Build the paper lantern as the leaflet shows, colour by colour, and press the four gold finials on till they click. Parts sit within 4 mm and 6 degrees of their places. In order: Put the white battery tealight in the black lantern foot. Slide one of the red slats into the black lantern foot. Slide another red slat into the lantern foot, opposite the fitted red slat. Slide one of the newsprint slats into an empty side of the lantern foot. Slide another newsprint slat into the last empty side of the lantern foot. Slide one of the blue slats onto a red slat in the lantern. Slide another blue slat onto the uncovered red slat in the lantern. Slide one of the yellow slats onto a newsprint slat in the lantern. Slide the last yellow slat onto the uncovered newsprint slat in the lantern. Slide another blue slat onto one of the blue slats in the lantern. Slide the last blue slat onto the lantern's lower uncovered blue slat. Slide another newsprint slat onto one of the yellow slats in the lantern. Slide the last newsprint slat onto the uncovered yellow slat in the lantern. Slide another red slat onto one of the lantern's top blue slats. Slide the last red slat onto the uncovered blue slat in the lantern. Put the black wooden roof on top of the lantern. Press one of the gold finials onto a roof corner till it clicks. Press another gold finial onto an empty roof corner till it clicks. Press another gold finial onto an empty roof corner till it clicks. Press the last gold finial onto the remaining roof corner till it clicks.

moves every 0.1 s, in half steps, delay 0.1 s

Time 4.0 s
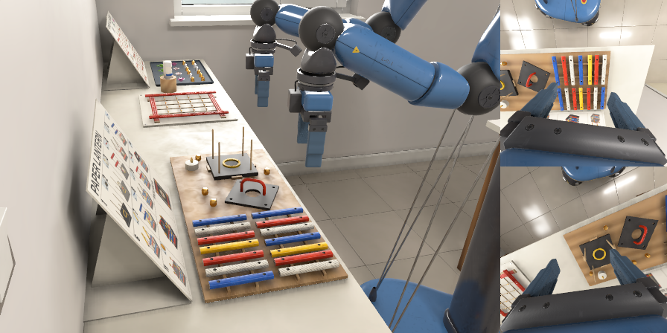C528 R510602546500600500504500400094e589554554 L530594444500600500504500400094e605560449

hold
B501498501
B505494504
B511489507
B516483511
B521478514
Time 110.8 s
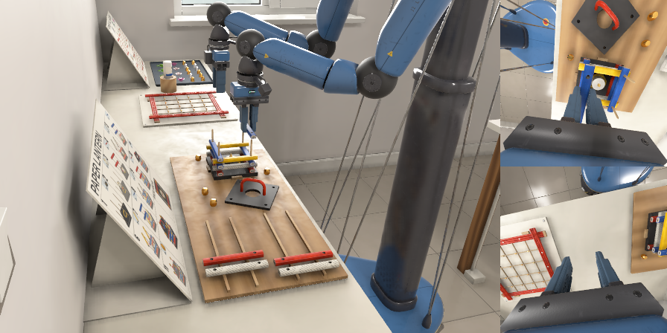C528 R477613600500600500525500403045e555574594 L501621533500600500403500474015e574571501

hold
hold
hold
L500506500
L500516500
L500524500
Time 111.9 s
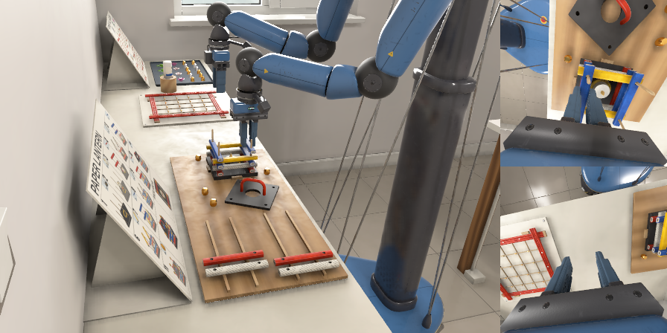C528 R477613600500600500525500403045e555574594 L501633534500600500403500474015e574571500

L500512500
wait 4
L500500500500500500510
L500500500500500500507
hold
hold
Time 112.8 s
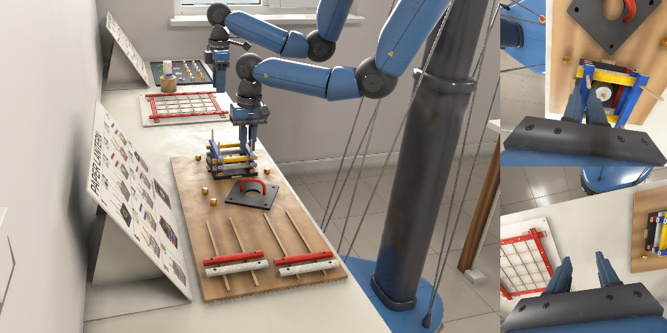C528 R477613600500600500525500403045e555574594 L501635534500600500403500474015e574571500

hold
hold
L503496499
L501484498500496500500
L501468498500492500500
L499446491500484500500
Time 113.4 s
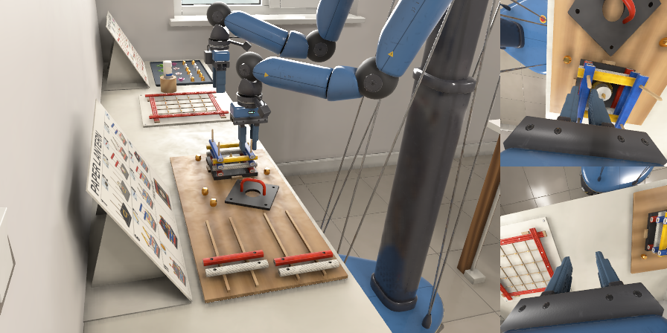C528 R477613600500600500525500403045e555574594 L501634533500600500404500473022e574571500

L499434480500474500500
L499444465500468500500
L499466448500466500500
L499490433500464500500
L499506422500464500500
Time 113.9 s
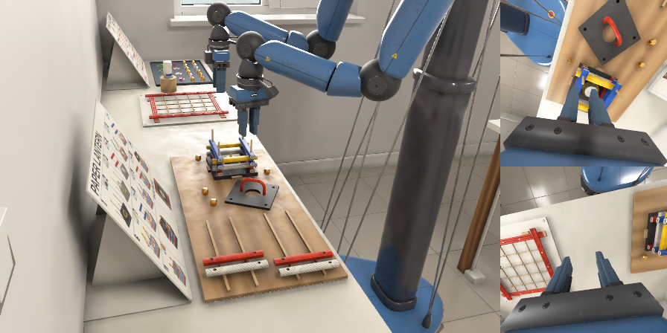C528 R478613600500600500525500403045e555574594 L501620526499600500413500451022e575572498

L497512417500464500500
L497514415498464499500
L499514418498464499500
L498514419500464500500
L498514419500464500500
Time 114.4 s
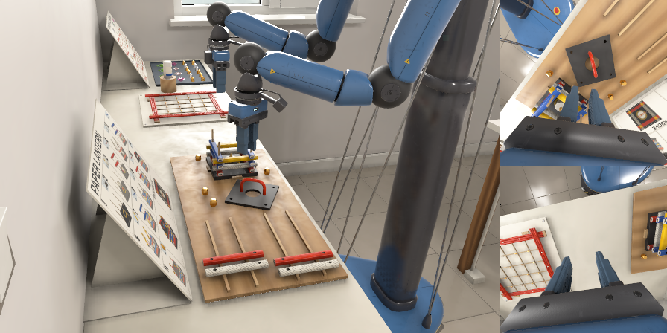C528 R477613600500600500525500403045e555574594 L500622506500600500433500426022e579573491

L498514419498464499500
L499514418498464499500
L499514418499466502500
L496514419499466502500
L497514417498464499500
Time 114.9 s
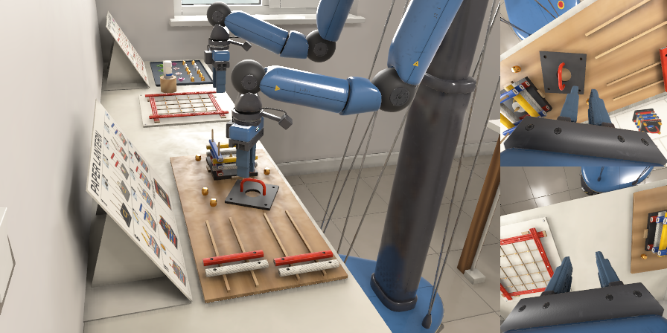C528 R477613600500600500525500403045e555574594 L500627481500600501465500406022e580574486

L497514415498464499500
L498516413500464500500
L498516409500464500500
L498516404498466499500
L498516402497470501500
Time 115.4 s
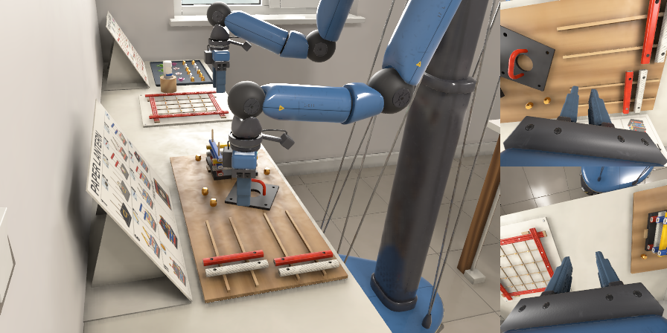C528 R477613600500600500525500403045e555574594 L499632457500600501499501400022e575572479

L497518400499474502500
L498518404500478500500
L498518413498480499500
L499520428498488499500
L497520447
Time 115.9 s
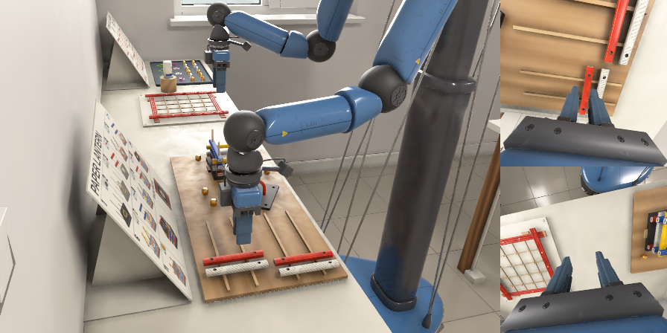C528 R477613600500600500525500403045e555574594 L498637430500600500524500403022e568567468

L497518469
L499514487
L501508496
hold
hold
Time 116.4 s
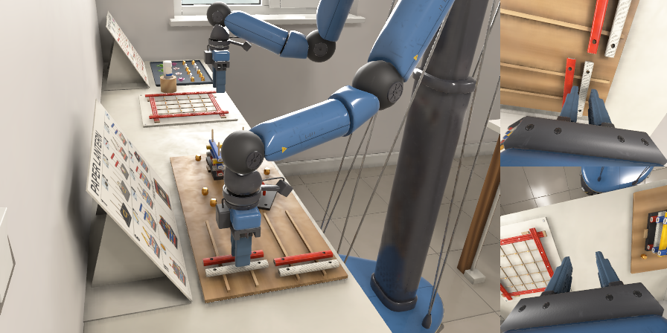C528 R477613600500600500525500403045e555574594 L498641422500600500525500403022e564564463

hold
L500500500
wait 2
L502512501
L503524499499498502500
L501526498
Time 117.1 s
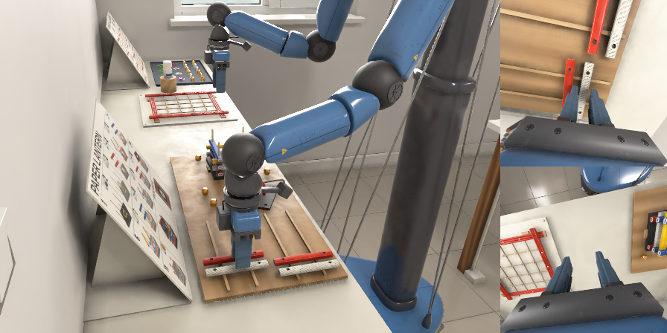C528 R477613600500600500525500403045e555574594 L498644422500600500525500403022e564564463

L500522500500500500500
L500512500
hold
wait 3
L502500501500500500488
hold
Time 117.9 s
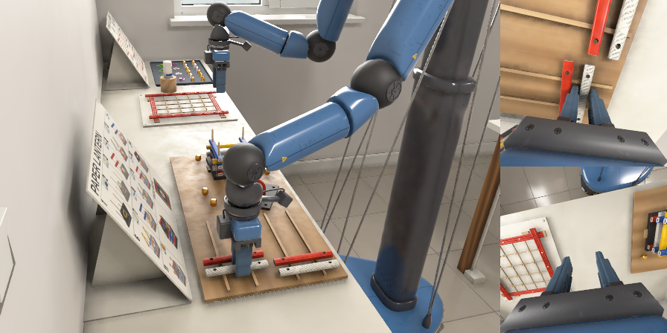C528 R478613600500600500525500403045e555574594 L498647422500600500526500403022e563564463

hold
hold
hold
hold
L500490500
L499476502500500500494
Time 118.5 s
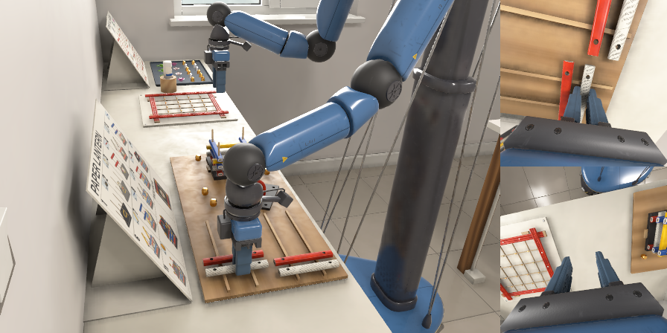C528 R477613600500600500525500403045e555574594 L498647422500600500526500403015e563564463

L497458512
L498440527
L499436551
L495442576
L493456592
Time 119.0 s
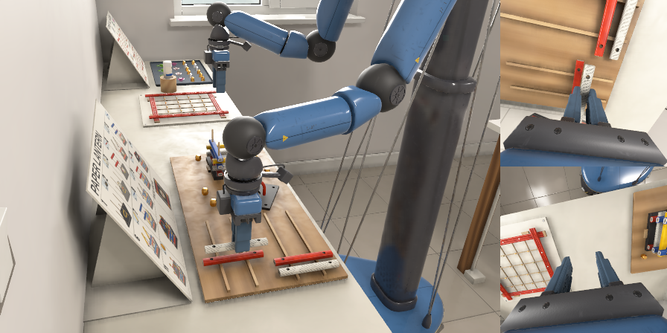C528 R477613600500600500525500403045e555574594 L498635428499600500525500403015e567567468

L493468598
L493478603
L492484605
L491488604
L492490605
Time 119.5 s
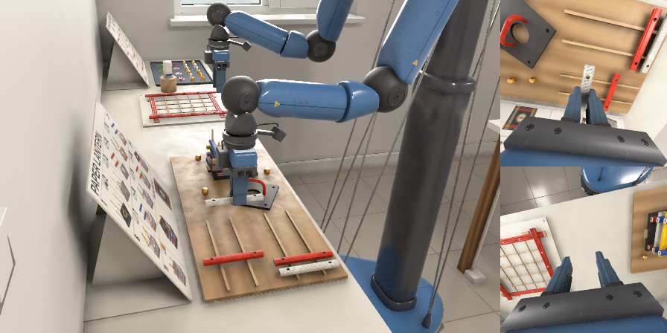C528 R477613600500600500525500403045e555574594 L496626455500600499525499403015e572571479

L492490605
L493488603
L493488603
L492490605
L491490604
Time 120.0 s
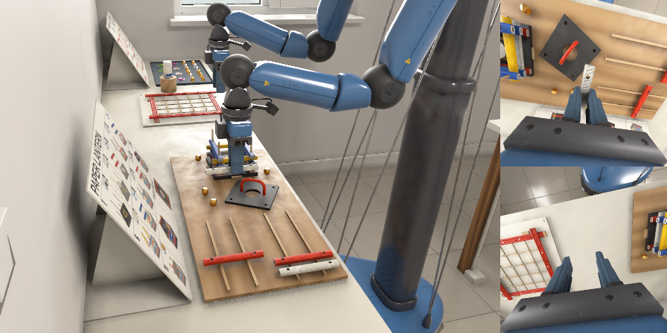C528 R477613600500600500525500403045e555574594 L494623484500600499525499403015e573572487

L491490602
L493488603502500501500
L493488603
L493490603
L491488604
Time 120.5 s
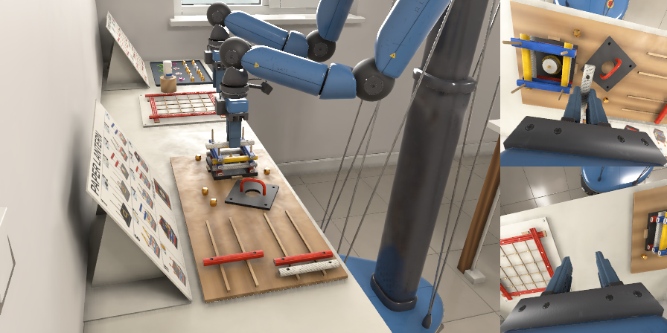C528 R477613600500600500525500403045e555574594 L492620512500600499526499403015e569570495

L491490598
L494494590
L495500578
L495502561
L497506540
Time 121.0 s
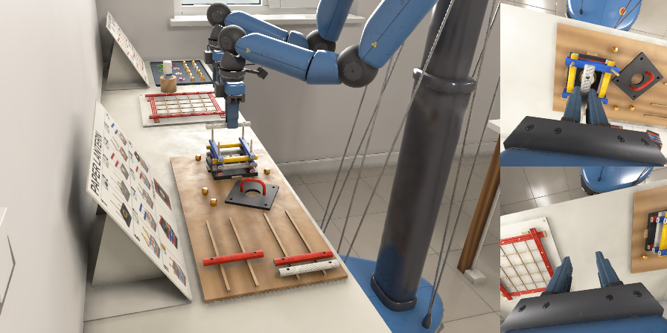C528 R477613600500600500525500403045e555574594 L490619538500600499526499403015e562565506

L498512521
L499510508
hold
hold
hold
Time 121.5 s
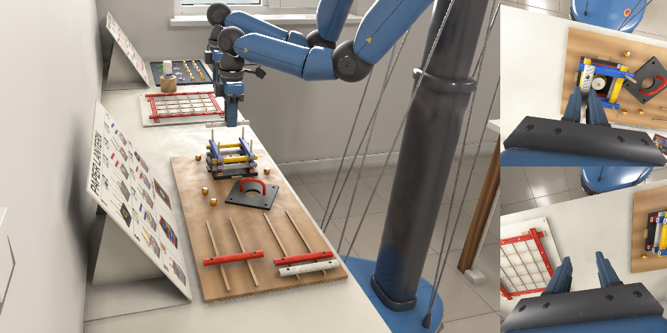C528 R477613600500600500525500403045e555574594 L489621544500600500526500403015e561564508

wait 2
L502508501
L503516499
L501520498
L500524500
L500532500
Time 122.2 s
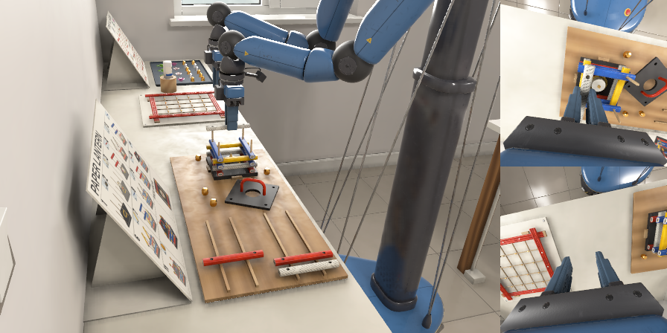C528 R477613600500600500525500403045e555574594 L489624544500600500526500403015e561564508

L500538500
L500530500
L500520500
L500510500
hold
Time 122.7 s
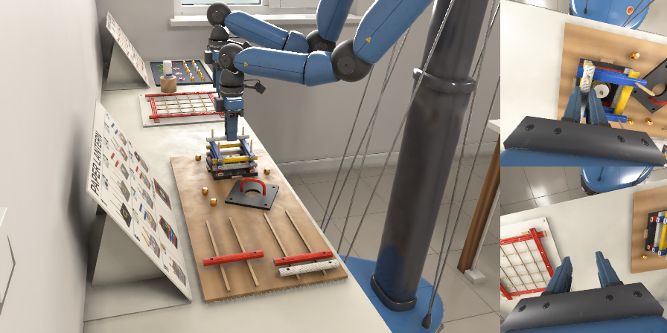C528 R477613600500600500525500403045e555574594 L489632544500600500526500403015e560564509

hold
L502500501500500500510
L502500501500500500507
hold
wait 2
L500500500
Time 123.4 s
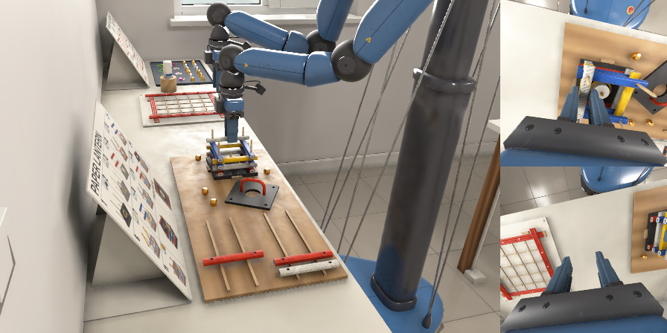C528 R477613600500600500525500403045e555574594 L489633544500600500526500403022e560564509

L501492498
L501476496
L504468484
L512470464
L525480439
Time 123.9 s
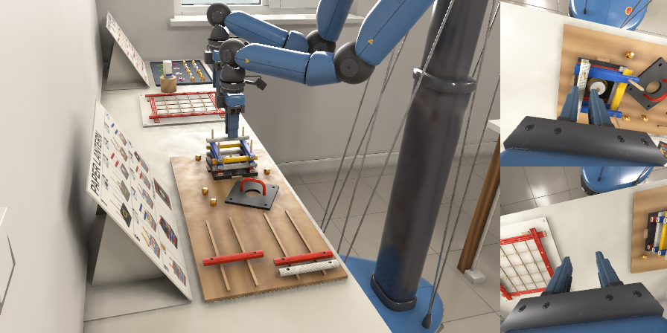C528 R477613600500600500525500403045e555574594 L490628542499600500526500403022e562565507

L532496416
L536506405
L538510401
L538512401
L538512401
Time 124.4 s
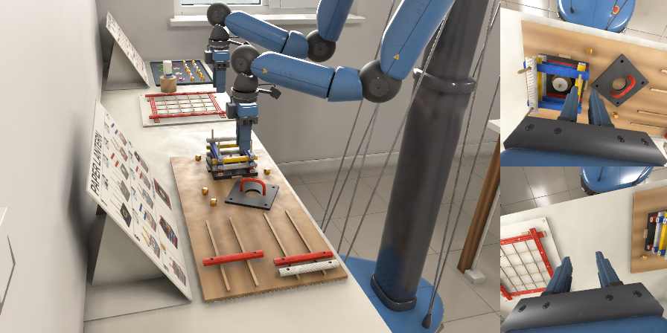C528 R478613600500600500525500403045e555574594 L499627518499600501526501403022e575572496

L538510401
L538510401
L538512401
L538512401
L536512400
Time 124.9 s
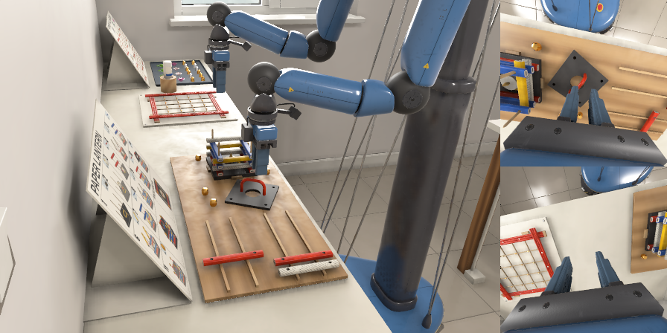C528 R477613600500600500525500403045e555574594 L510630490499600501526501403022e589575488

L536512400498500499500
L538510401
L538510401
L536510400
L536512400
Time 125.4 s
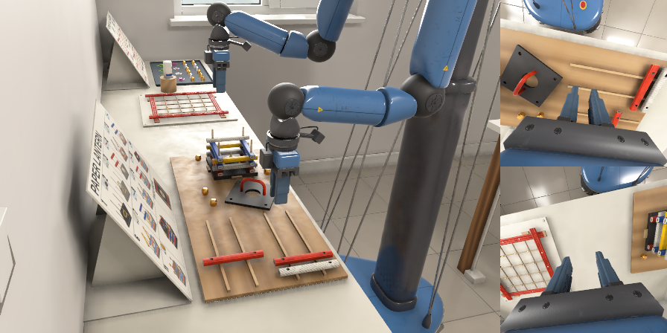C528 R477613600500600500525500403045e555574594 L520633463500600501526501403022e596576486

L536512400
L536512400
L536512405
L532514409
L528514421
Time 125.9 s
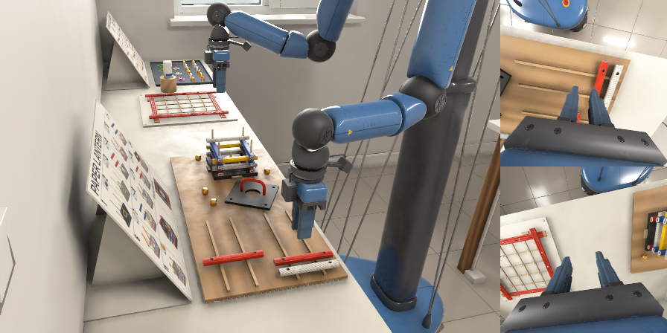C528 R477613600500600500525500403045e555574594 L530637436499600501526501403022e595576483

L523516438
L515516458
L507516477
L502512490
hold
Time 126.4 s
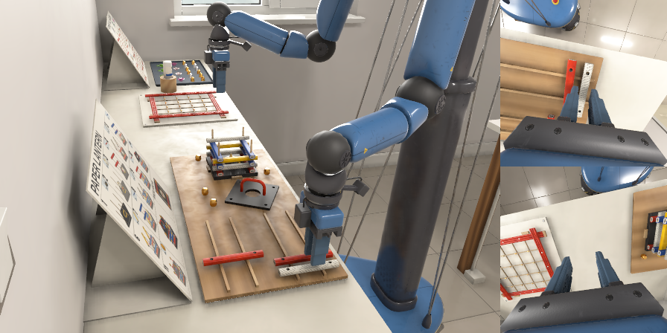C528 R477613600500600500525500403045e555574594 L534642423500600500526501403022e592575478

L500500500
hold
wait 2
L498506499
L498514499
L498518499
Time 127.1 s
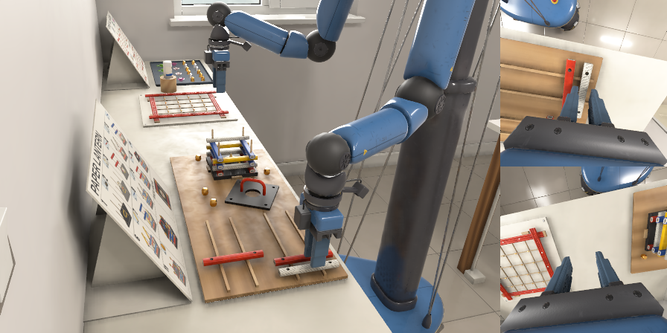C528 R478613600500600500525500403045e555574594 L534642423500600500526500403022e592575478

L500518500
L500516500
L500512500
L500506500
L502502501
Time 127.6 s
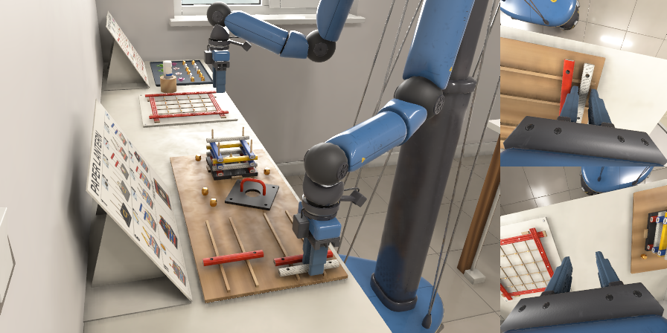C528 R477613600500600500525500403045e555574594 L534647423500600500526500403022e591575477

hold
hold
L500500500500500500488
hold
hold
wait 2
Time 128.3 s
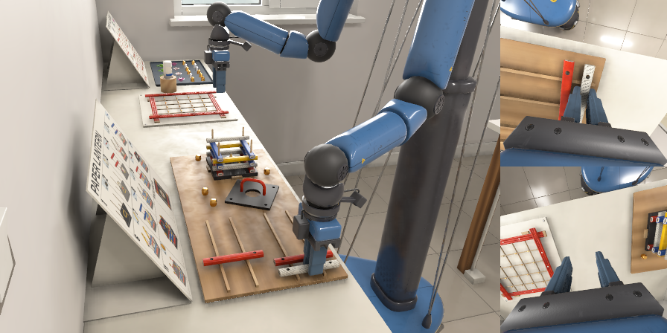C528 R477613600500600500525500403045e555574594 L534647423500600500526500403015e591575477

hold
L499496502500500500494
L498486506
L497472514
L486462535
L475458561
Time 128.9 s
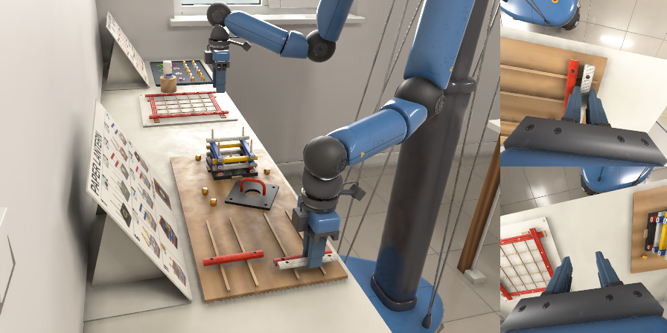C528 R477613600500600500525500403045e555574594 L533643425500600500526500403015e592575478

L469462582
L465466592
L461472597
L459476596
L461478597
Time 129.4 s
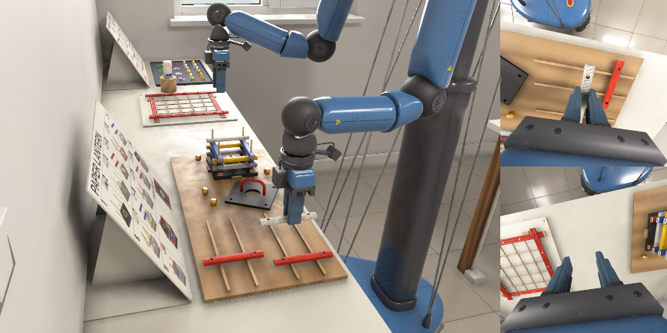C528 R478613600500600500525500403045e555574594 L524634449500600499526499403015e596576484

L461478598
L461478598
L461478598
L461478598
L459478598
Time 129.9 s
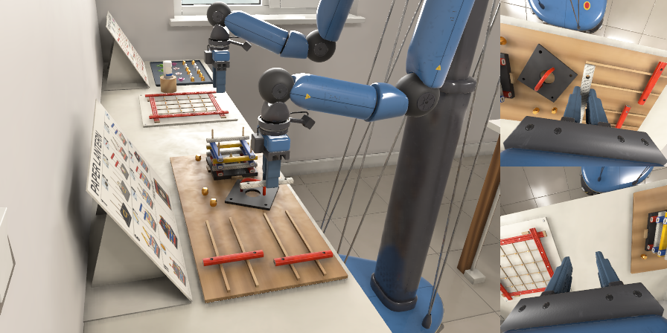C528 R478613600500600500525500403045e555574594 L513627476500600499526499403015e593576486

L459478598
L461478597
L461478597
L459480596
L462484590
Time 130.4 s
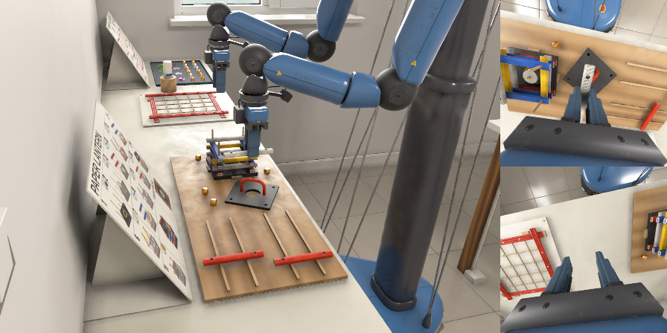C528 R477613600500600500525500403045e555574594 L502622503500600499526499403015e582574490

L467486582
L473492567
L480500550
L488506530
L495510513
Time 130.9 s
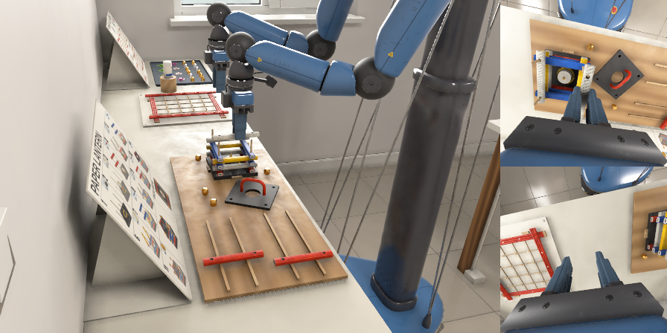C528 R477613600500600500525500403045e555574594 L495620521500600500526500403015e571570497

L499508504
hold
hold
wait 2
L502506501
L502512501
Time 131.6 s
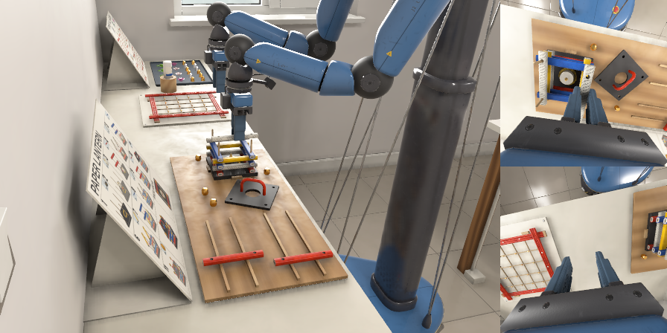C528 R477613600500600500525500403045e555574594 L495621522500600500526500403015e570570498

L502518501
L502524501
L500532500
L501536498
L501530498
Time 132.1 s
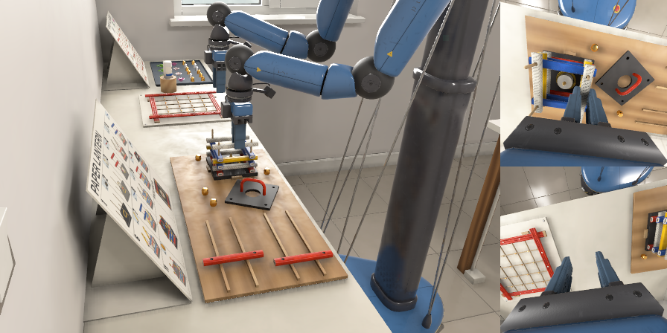C528 R477613600500600500525500403045e555574594 L495628522500600500526500403015e571570498

L500520500500500500500
L500510500
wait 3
L500498500500500500510
L500498500500500500507
hold
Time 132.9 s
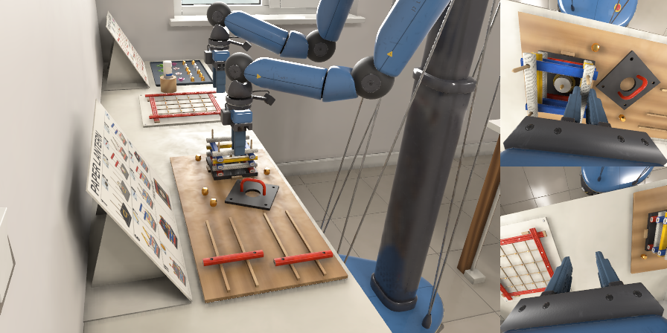C528 R477613600500600500525500403045e555574594 L495632522500600500526500403015e571570498

hold
hold
hold
L501494498
L501482496
L500476478
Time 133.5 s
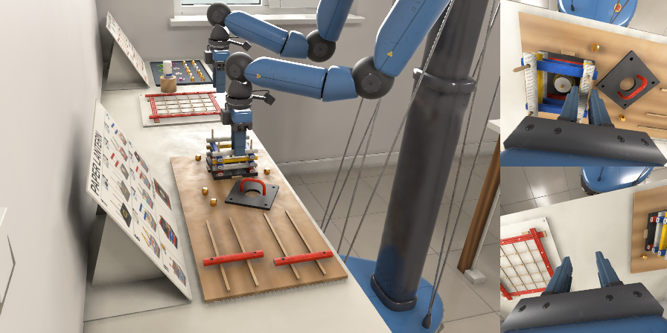C528 R477613600500600500525500403045e555574594 L495632522500600500526500403022e571570498

L500478451
L502486425
L502496408
L502504399
L502508397
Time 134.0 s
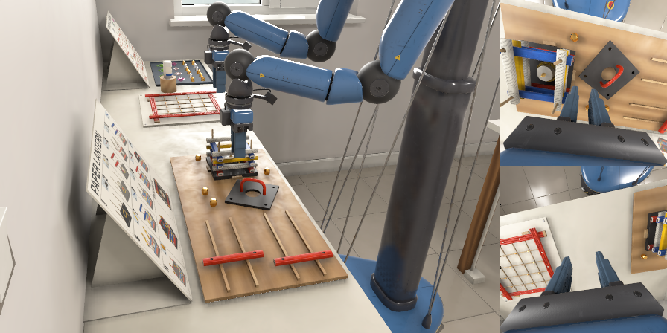C528 R477613600500600500525500403045e555574594 L495627507500600500526500403022e574572493

L502510397
L502512397
L502514397
L502514397498500499500
L500514397
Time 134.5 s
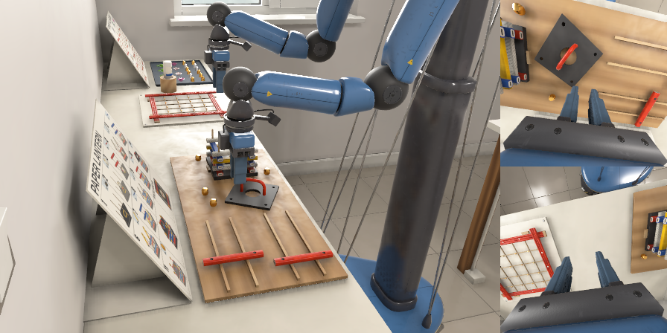C528 R477613600500600500525500403045e555574594 L496630478500600501525501403022e575572485

L500514397
L502514397
L502514399
L500514403
L502516410
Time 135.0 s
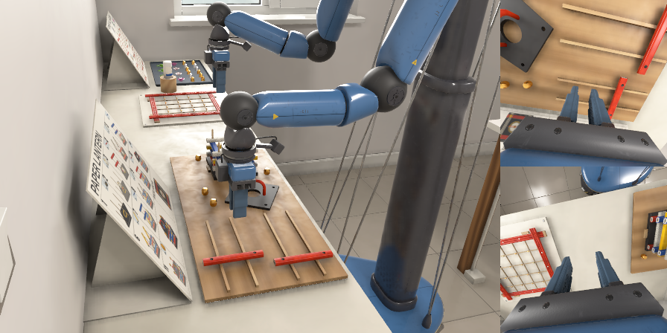C528 R477613600500600500525500403045e555574594 L496635450500600500525500403022e571570476

L503518423
L500516440
L499516459
L500516478
L501512492
